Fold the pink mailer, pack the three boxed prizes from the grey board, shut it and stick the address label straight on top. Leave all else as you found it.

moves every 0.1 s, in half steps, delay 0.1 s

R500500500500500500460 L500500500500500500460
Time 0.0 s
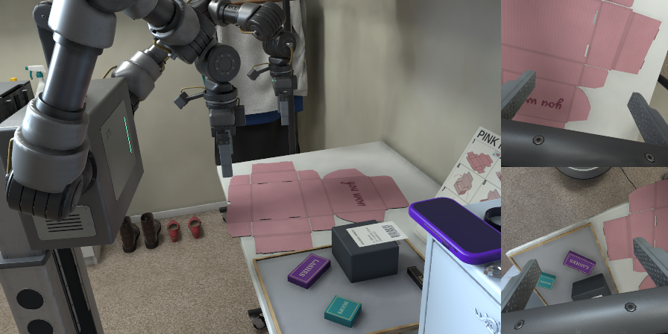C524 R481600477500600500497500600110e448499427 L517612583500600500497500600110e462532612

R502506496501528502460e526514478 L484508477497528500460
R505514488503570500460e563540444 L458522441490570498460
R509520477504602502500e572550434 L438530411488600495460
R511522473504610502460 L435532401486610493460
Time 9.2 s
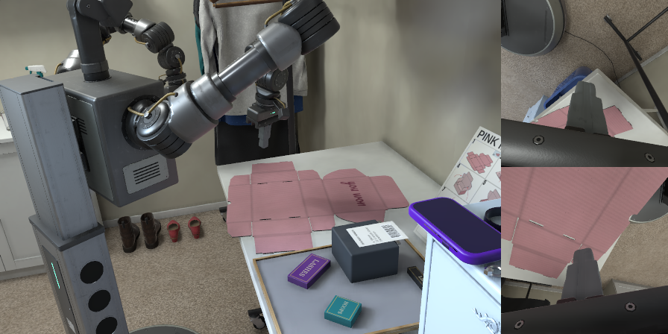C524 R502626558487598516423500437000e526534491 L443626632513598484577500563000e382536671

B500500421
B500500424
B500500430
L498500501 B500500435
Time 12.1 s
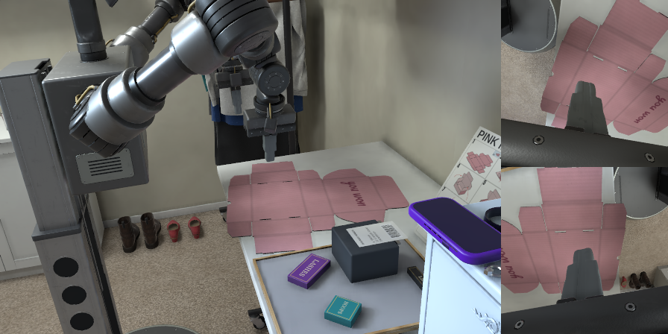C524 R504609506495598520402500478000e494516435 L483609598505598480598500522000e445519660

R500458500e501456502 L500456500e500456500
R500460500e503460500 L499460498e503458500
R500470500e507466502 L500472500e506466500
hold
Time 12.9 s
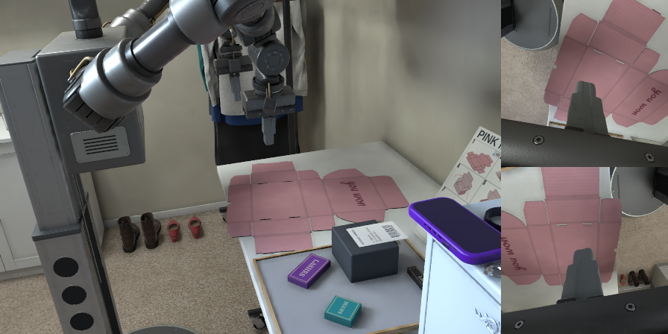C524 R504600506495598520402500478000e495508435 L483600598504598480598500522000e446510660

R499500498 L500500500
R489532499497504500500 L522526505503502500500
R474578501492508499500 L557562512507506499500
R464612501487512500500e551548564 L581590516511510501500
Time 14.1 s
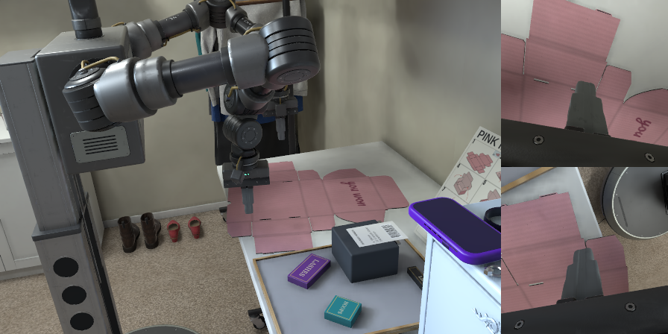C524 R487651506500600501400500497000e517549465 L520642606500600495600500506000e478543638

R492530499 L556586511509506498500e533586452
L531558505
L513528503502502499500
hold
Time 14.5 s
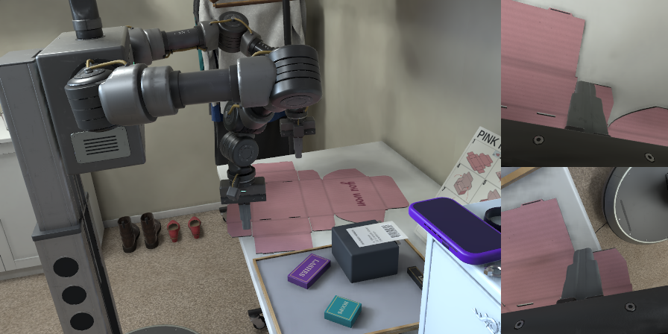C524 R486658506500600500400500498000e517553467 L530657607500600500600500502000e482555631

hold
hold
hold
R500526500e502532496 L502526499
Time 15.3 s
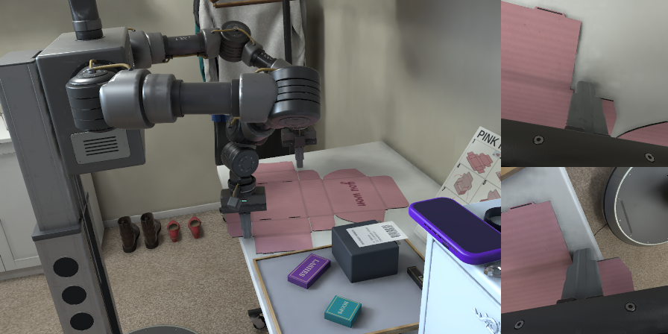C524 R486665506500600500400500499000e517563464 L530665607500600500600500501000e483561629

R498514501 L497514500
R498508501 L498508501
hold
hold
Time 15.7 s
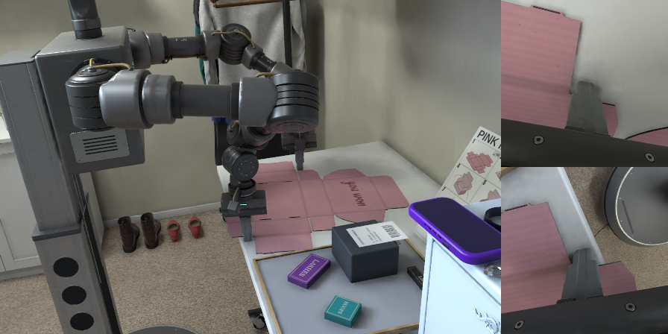C524 R486667506500600500400500499000e517565464 L530667607500600500600500501000e483563629

hold
R501500502 L499498498
R504498505500498500500 L493494498
R504498507500494500500 L477494504500494500500
R502498509500490500500 L459496511500490500500
R501498507500488500500 L449500517500488500500
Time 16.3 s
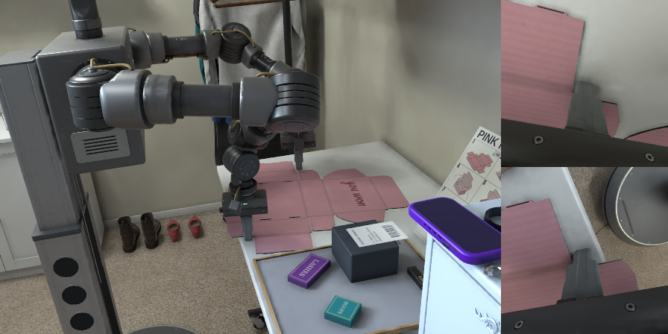C524 R487667507500600500400500497000e517565465 L527666608500600500600500504000e481561633

R500498506500488500500 L447500518500488500500
R498500504500486500500 L450500518500486500500
R498500504500486500500 L450500518500486500500
R498500504500486500500 L452500517500486500500
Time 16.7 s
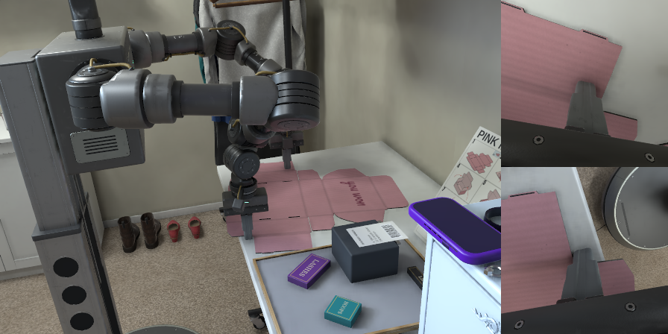C524 R486667508500600500401500487000e517565466 L517666611501600500599499513000e476561643

R500500506500488500500 L453500516498488501500
L469500510498492501500
hold
hold
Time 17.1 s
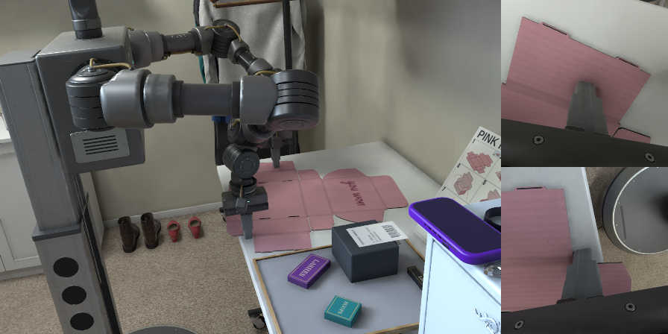C524 R486667509500600500402500481000e517565467 L510666614501600500598500519000e473561648

hold
hold
R498476501 L498476501
R507454502502500499500 L495456494500498497540
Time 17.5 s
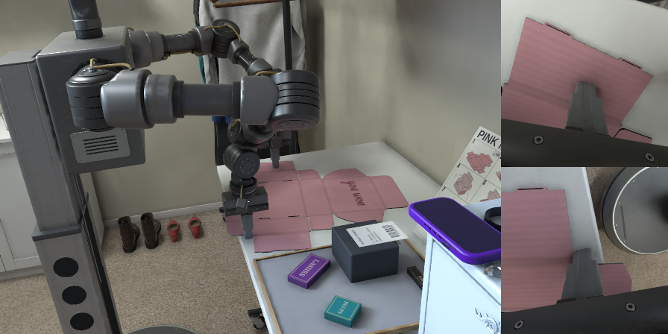C524 R486667509500600500402500481000e517564467 L509666614500600500598500520000e473560649

R548450517512506495500 L475460455490484482540
R590466532522514492500e498468436 L452482412479470466540
R618474541528520492500e495482426 L437494388470462458540
R625476543530520493500e492492428 L435494379463460456540
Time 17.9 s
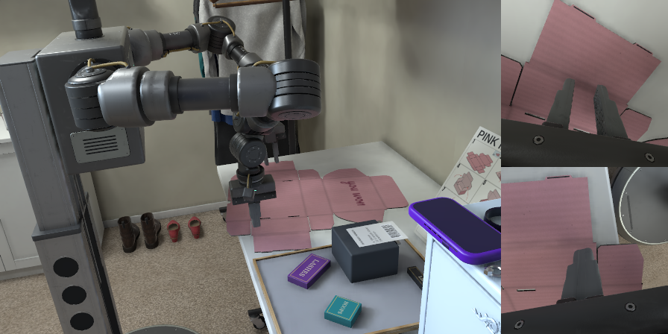C524 R498658513504599509401505487000e516557457 L503660603516598492594487533039e467561657

R628474544530520493500e491502437 L434492381458462457540
R621474542530520493500e490504448 L435492385457464461540
R596478534526516494500 L447492409463472468535
R573484525520512496500 L461494431471480478500
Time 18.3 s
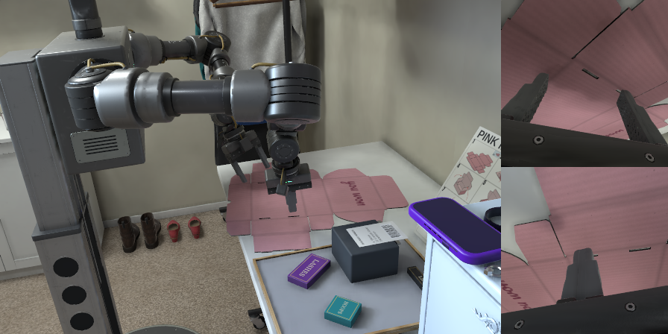C524 R520654520510596526400510501000e515557449 L492658583543587476579477557089e463573659

R556488520516508497500 L471494446477486482500
R552490519514508498500 L471494446477486485500
R548490517513508497500 L470494449477488485500e380648512
R545490517512506498500 L474494454480490485500e351664497
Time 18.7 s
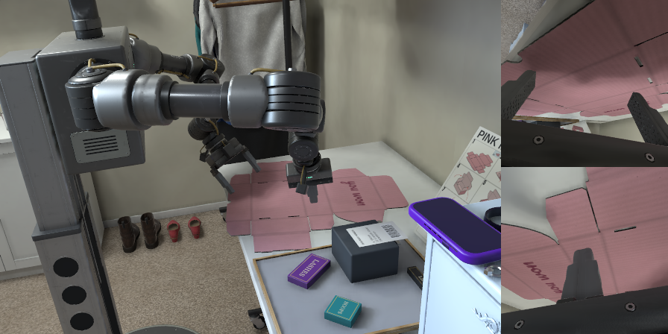C524 R534651525514592537401511510000e514559445 L484657569559574467566480572110e447601662

R541490515512506498500 L478494464483490486500e336666470
R541490515512506498500 L481494469483490486500e342652442
R540492513512506498500 L483496470483490486500e360628427
R540492513510506499500 L483498467483490486500e382602422
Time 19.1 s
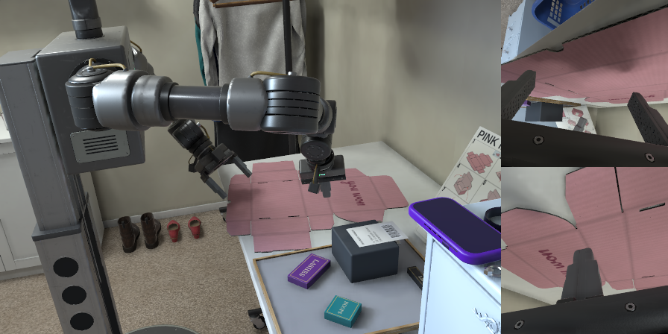C524 R543649528517588544402511515000e514561444 L478656561566565462560485578110e420629653

R552488519513508500500 L485500473486490486500e408572431
R583480530521512500500 L493500485e444540458
R610474538531514500500
R623474540534516500500
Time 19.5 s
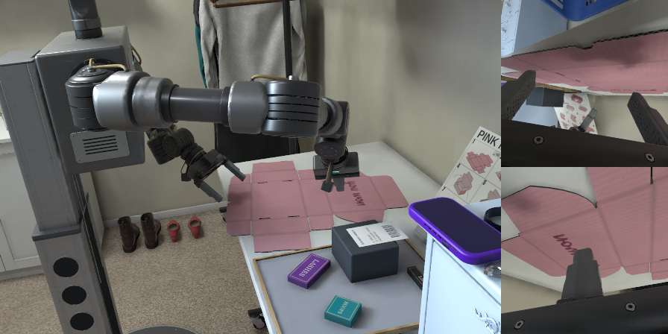C524 R556646533520583553403509522000e514564447 L476655557572557461555487582110e408638644

R626472541534516500500e509532548
R624470542533516501500
R605472537530512501500
R561484522518508500500
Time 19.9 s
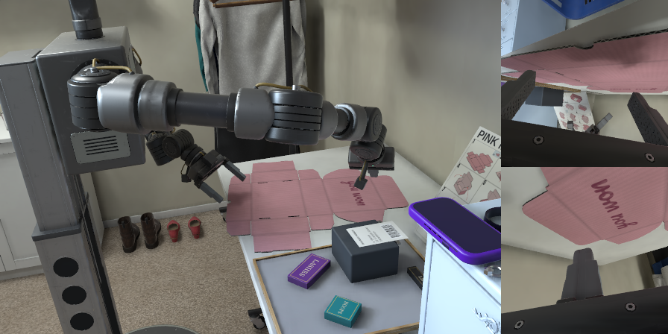C524 R581640540525569568406502533000e516571459 L476656556572557461555487582110e407639644

hold
L499500498
hold
R497500500
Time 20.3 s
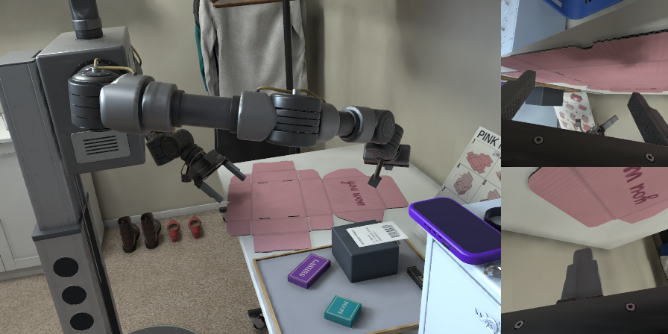C524 R586639542527565571407500536000e516572460 L476656556572557461555487582110e407639644

R463506490490498501500 L503482503
R420512473479494502500 L505460506501502502460
R413510468477494501500 L509460508505504503460
R438508476484494500500e494472465 L515478511508504504460
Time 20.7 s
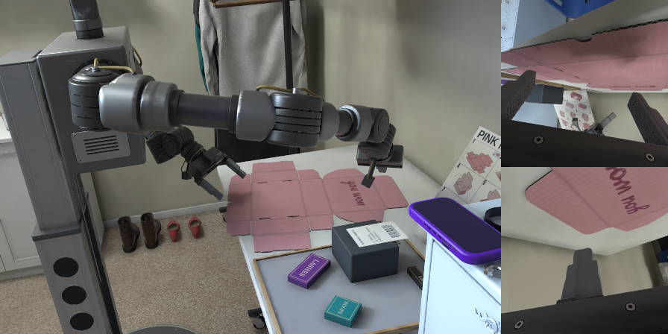C524 R576640539525572565406502534000e515568452 L477651557571558460556487582106e410638643

R464506488490496501500 L519494513509504505460e565458540
R474506493491498502500 L519500516509506505460e581440552
R474506493494498502500 L517498511509506505460e603420557
R473502489494498502500 L515496511509506505460
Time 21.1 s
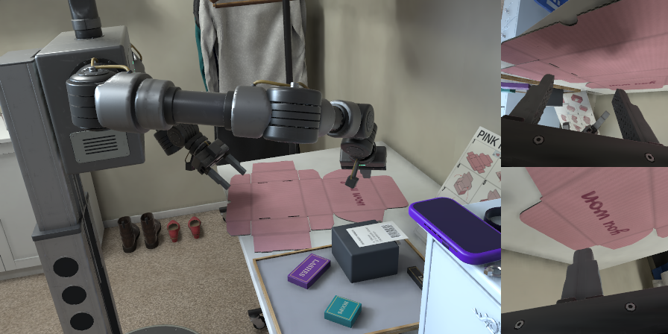C524 R568642536524576560405505531000e514565449 L480649560568562462559483579062e425627652

R471504488493498501500 L513496510509506505460
R471504490493496501500 L512500511508506506460
R471506490493496501500 L513502518508506506500e654318503
R471506490493496501500 L515506524512506508500e646304471
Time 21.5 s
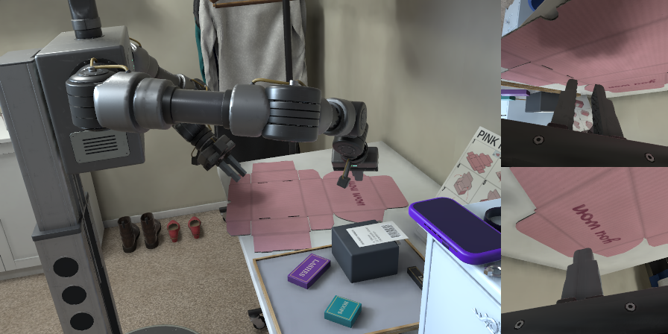C524 R563642535522579558405505530000e514564447 L483648561566565463562480576012e447606658

R467504489491498502500 L516506528515508508500e633302443
R467502486491498502500 L519504531515508508500e607316431
R467504486491498502500 L521506532516508510500e571358438
R467504489492496499500 L522506529516508510500e545396451
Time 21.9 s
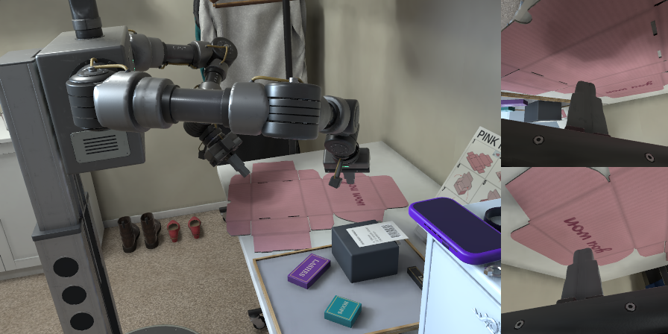C524 R556643532520582553404506528000e514562445 L488649567561571466567476571000e473566648

R467504491492496499500 L522506529513508510500e526420465
R467504491491498502500 L522506526513508510500e517438473
R445508481487496503500 L539504537522516513500e500444494
R412510470477492504500 L564506561532526520500e487450516
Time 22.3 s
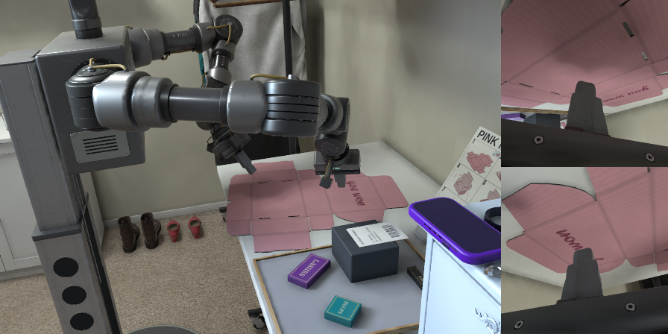C524 R549644530519585548404507525000e513560443 L493650572555578470572474564000e475554644

R384514459471488506500 L582506582539534527500e481464527
R377514460471488506500 L586504590540538532500e487488519
R376518455470488507500 L586504590537540534500e498494501
R377516457470488507500 L587504588535540536500e518496472
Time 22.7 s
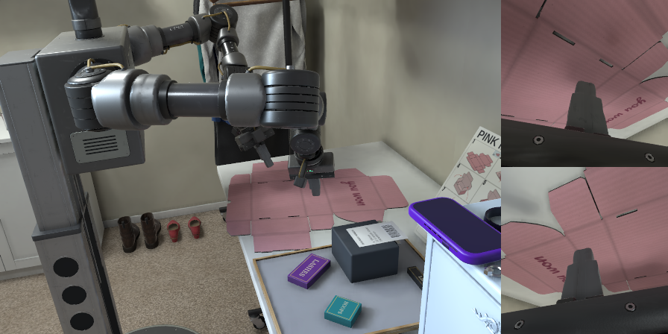C524 R527647522513593533402508517000e514555444 L509651588533592481589475538000e473549649

R379516455468486509500 L586504584532540535500
R375516454469486510500e512484563 L585504583528542536500
R378514454469488510500 L568520566522534529500e544524419
R380514457471488509500 L543544542513522518500e530560443
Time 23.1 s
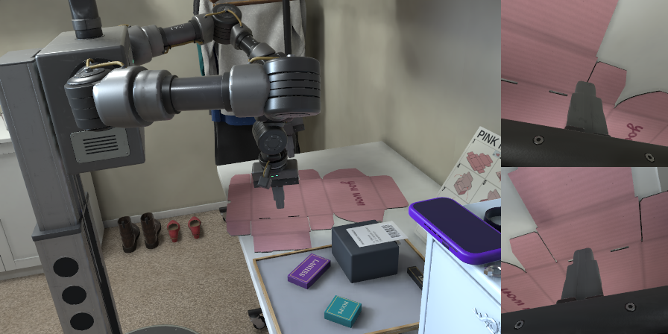C524 R503650514506599514400505507000e516552455 L527652605506600496600494507000e480549635

R402530467476490509500 L517550520508510509500e518564469
R436552480484492506500 L505530509
R468566490 L501524502
R488568495 L500540497
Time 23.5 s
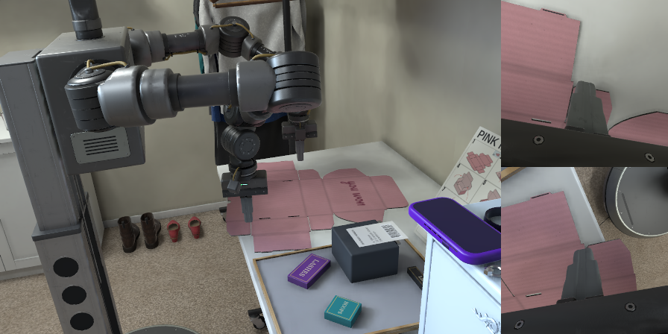C524 R487656508501600501400501501000e517556464 L530659609500600500600500500000e482558631

R497554497 L499548496500500500500
R500536500 L499536498
R500518500498500501500 L500520503
hold
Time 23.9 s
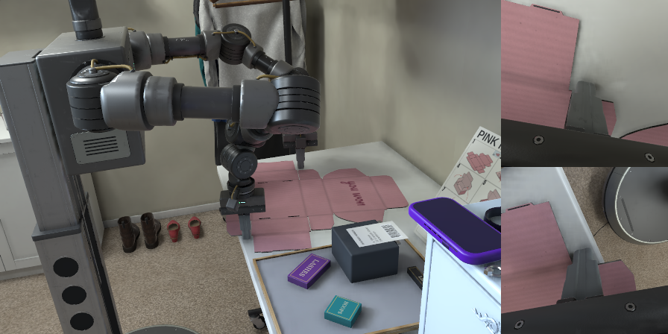C524 R485667508500600500400500500000e517567465 L530667608500600500600500500000e483564629

hold
hold
R500502503 L499500498
R501500504 L493498498
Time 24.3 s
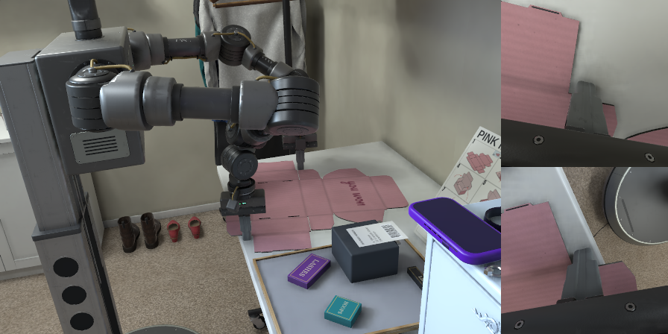C524 R485667508500600500400500500000e517567465 L530667609500600500600500500000e483564629

R505498506500494500500 L476498502500494500500
R505498506500490500500 L458496509500490500500
R503500503500486500500 L449498514500486500500
R498500501500486500500 L448498515500486500500
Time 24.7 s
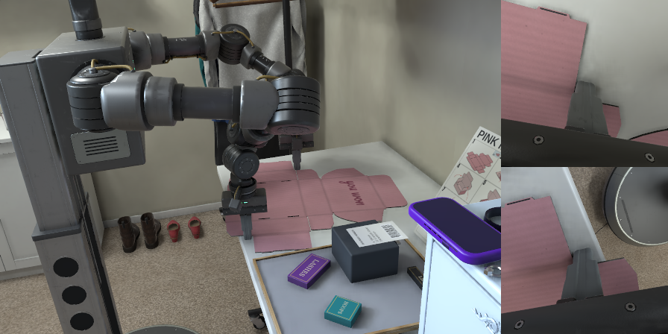C524 R486667508500600500400500496000e517567466 L525667610500600500600500505000e480563636

R500500500502486499500 L449500514500486500500
R500500500502486499500 L450500516500486500500e479494541
R501500502500486500500 L449500514498486501500e478494539
R500498503500488500500 L451500513498486501500e477496538
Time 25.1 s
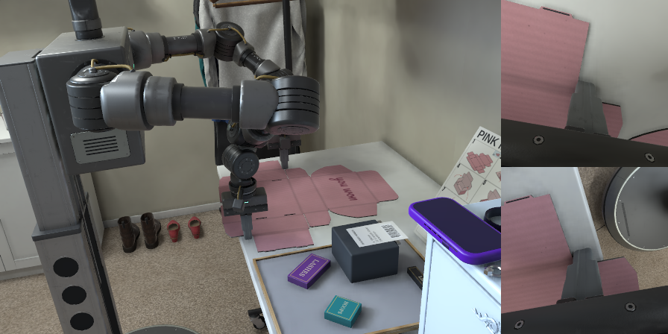C524 R486667508500600500401501486000e517567466 L515667613500600501599500515000e475562645

R500498503500492500500 L468500509
hold
hold
hold
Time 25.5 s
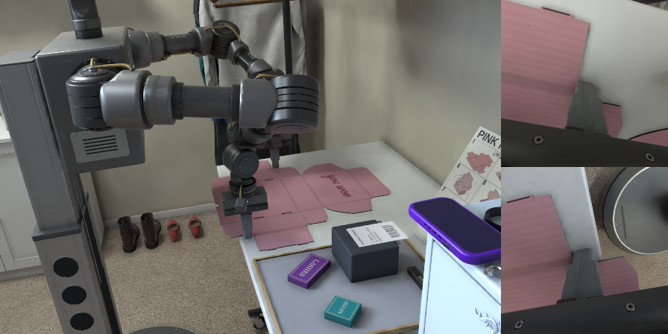C524 R486667509500600500402500481000e517566466 L509667614500600500598500519000e473561648

hold
hold
R498476501 L498476501
R507454502502502499500e503456497 L494456492497498497540
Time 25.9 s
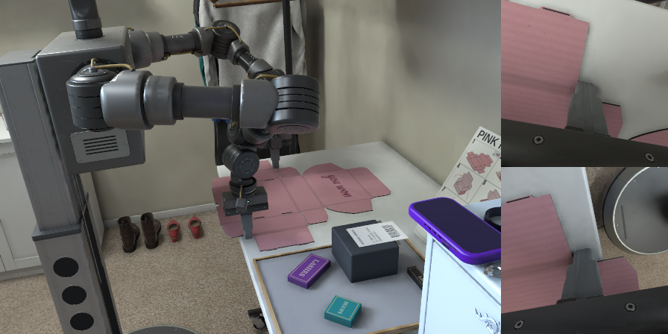C524 R486667509500600500402500481000e517565466 L510667614500600500598500519000e473561648

R548452517512508495500e503450463 L475460455489484481540
R591466531520514493500e497468434 L452482412479470466540
R620474540528520492500 L438494385470462458540
R624476539530520493500 L438492380464460457540
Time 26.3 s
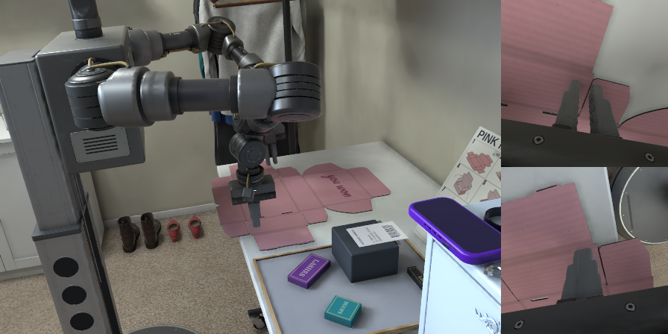C524 R495659512503600507401504486000e517559460 L505660606512599494595490529020e469559654

R628476541532520491500e489500434 L437492378457462458540e468574524
R620476540530518493500e490502451 L438490385457464461540
R599478534526516494500 L446492407463472468540
R573484525520512496500 L461494431471480478532
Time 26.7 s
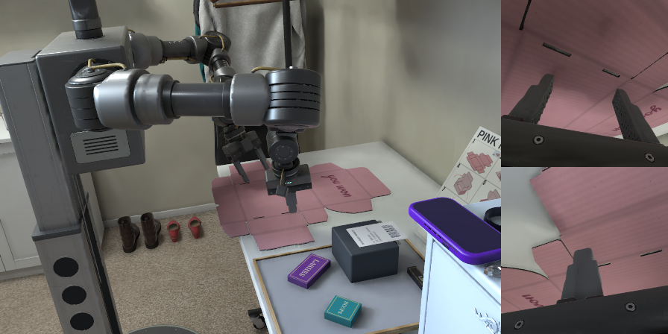C524 R523653521511595528401511503000e514559446 L491659580546585474576477560085e462578659

R559488521516510497500 L468494443475486482500
R558488519514508498500 L469494445476486484500
R552488519514508498500 L472494448476488484500e370654510
R548490517513508497500 L473494452479490484500e349666491
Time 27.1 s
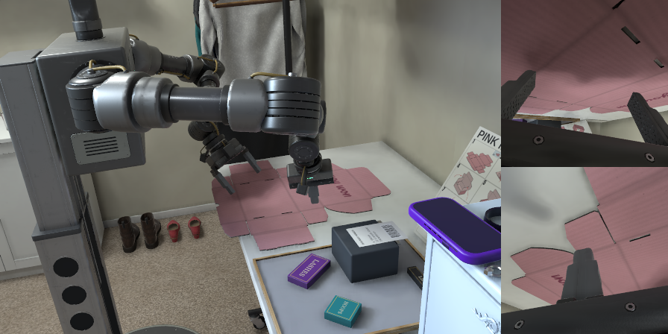C524 R535651524514592537401511510000e513561444 L484657568559573466566480572110e447601662

R544490515512508498500 L478494461481490484500e341664464
R543490514512506498500 L479496466481490484500e355648439
R546490514513506500500 L480498464480490485500e370624423
R553490516514508498500 L483498467483490486500e394594427
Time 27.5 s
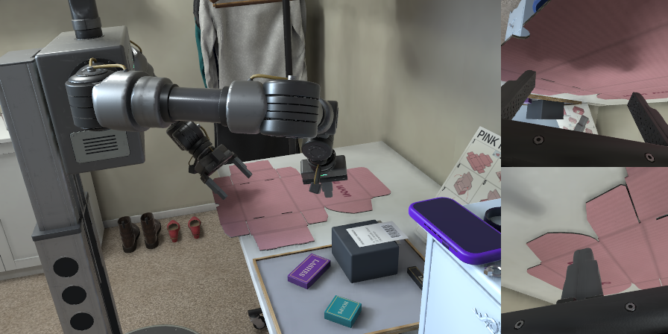C524 R544649528517588544402511516000e513562443 L478656560567563461560486579110e421629652

R579482525520512499500 L490500479e432556450
R606476536528514500500 L498502494496496493500e468524475
R621472542534516500500 L503502500
R627472542534516500500
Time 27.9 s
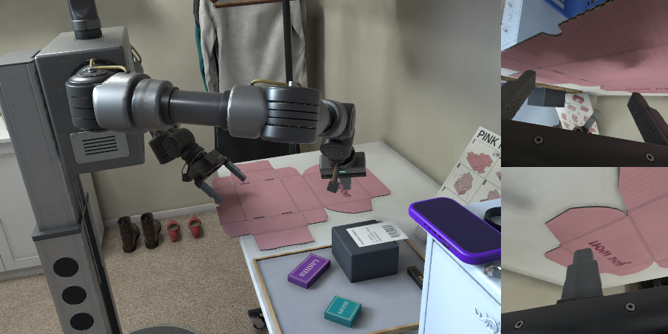C524 R561645533521580556404508525000e514567447 L476656556572557460556488582110e412636646

R626470541534516500500
R613472535533514501500
R571482522521510500500
hold
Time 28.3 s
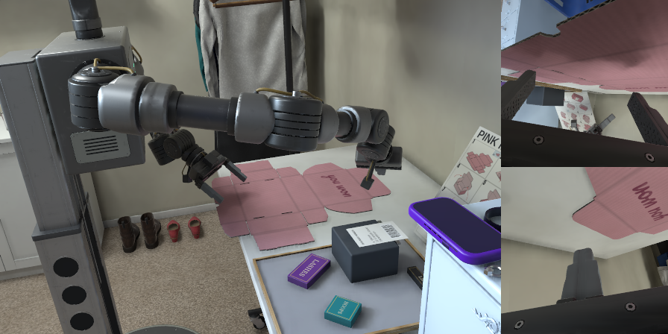C524 R585640540527567570407500536000e515573459 L477656556572557460556487582110e412636646

hold
hold
L500504500
L500522500506500498500
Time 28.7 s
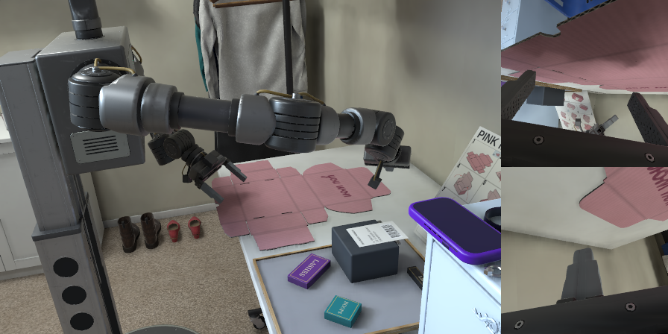C524 R586639540528565570407500537000e515573459 L477656556572557460556487582110e412636646

L500542500512500493500
L497538497518500487500
L496522495523500484500
L495510497518500490500
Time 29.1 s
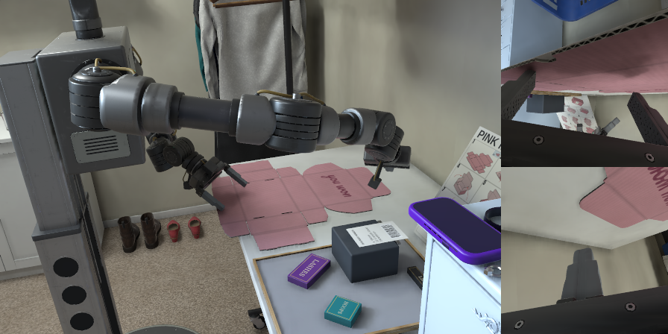C524 R586639541528565570407500537000e515573459 L477662556575555464555477580110e405641639

hold
hold
hold
hold
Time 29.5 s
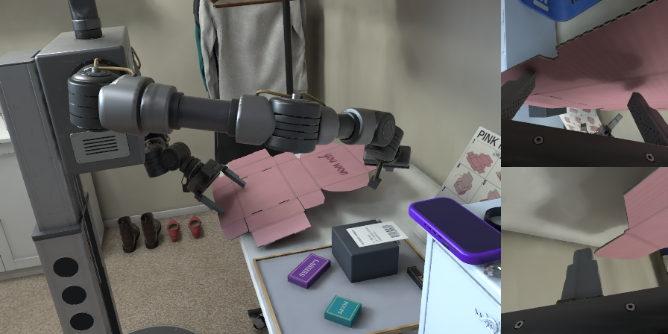C524 R586639541528565570407500537000e515574459 L476663555577555467554471579110e403643637

R497538515503500497500e500522518
R495572531506502498500 L503506503500500500500
R491582542506502498500 L503508503498500501500
R493558545506504498500 L503508503500500503500
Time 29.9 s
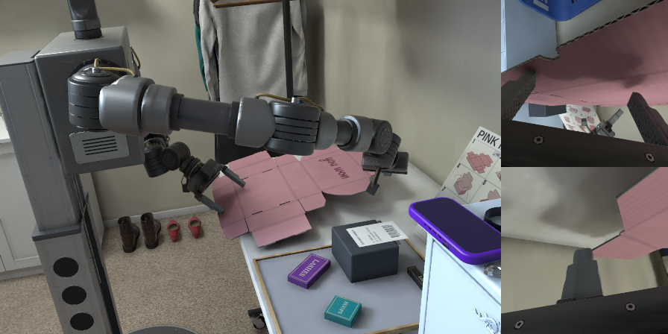C524 R585646543529564571407500537000e515578462 L476662555577554467554472579109e403643637

R490530547 L503506503500500503500
R489512546 L503506503497500503500
R494498534502498499500 L504510505491500508500
R500496513 L505516506482500513500
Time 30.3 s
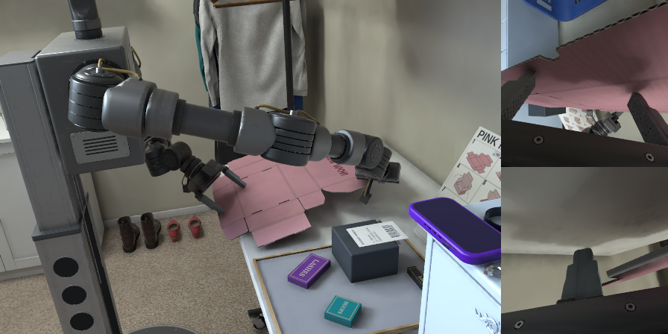C524 R583653553530562573408500538000e513585471 L476663555576555464555476580110e406640642

R504492502503496500500 L505518506477500516500
R506492500 L505520506479500518500
R504494502502496499500 L504522507483500517500
R501488504502494499500 L502522509487500516500
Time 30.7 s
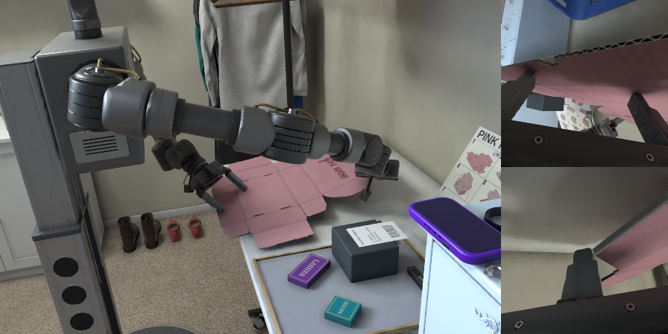C524 R584652554529561574407500536000e513584472 L477664556570555455556495582110e414631652

R488460502504486499500 L500522506
R476428499507478499500 L497522503499500508500
R456408495509472498500
R442404494507470499500
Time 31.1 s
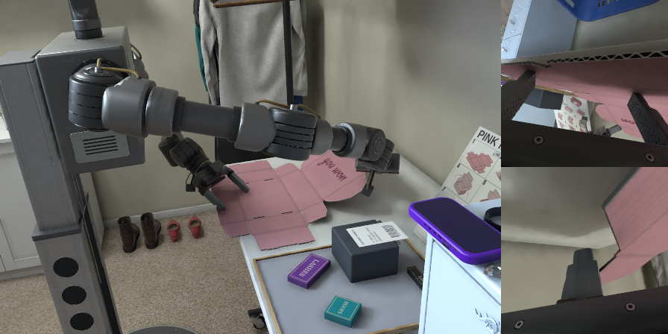C524 R580643554521558579403500526000e515578465 L478664557569555453556500583110e415629654

R428408492506472500500e503436429
R419410490503472500500
R410418489503474500500
R406424488501476502500
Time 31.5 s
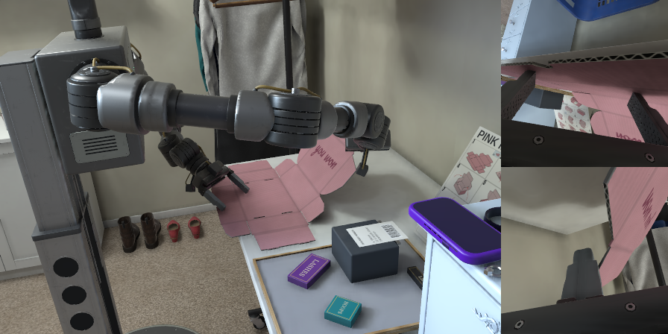C524 R568626552509555583400501510000e515568454 L478664557569555453556500583110e415629654

R398434484498478501500 L496520501
R394444482496480501500
R391456482494484500500e486460443
R388466482496486501500e483466446
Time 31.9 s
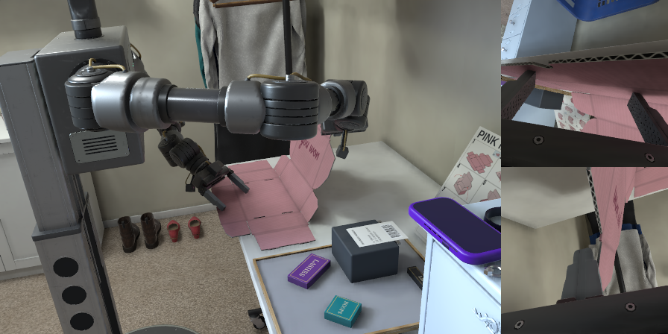C524 R546612548495556582400501494000e512558438 L478664557569555453556500583110e416629654

R384476480496488501500e482476450 Le513496503
R383490478496488501500e481486456
R388510482493490501500
R391532485489490499500
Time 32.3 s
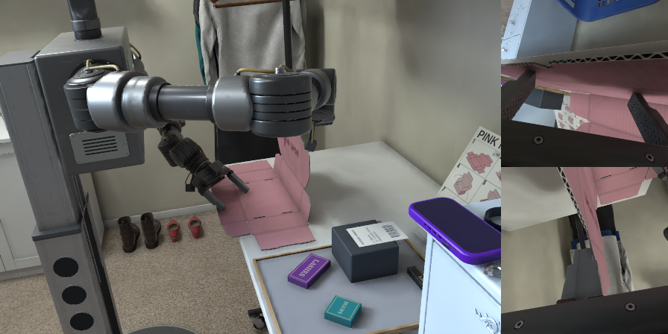C524 R522607544490559580401501486000e508554429 L477664557569555453556500583110e416629655

R397554490486492499500
R407570492486494499500
R421588496484498500500
R432596497486498499500e511542525
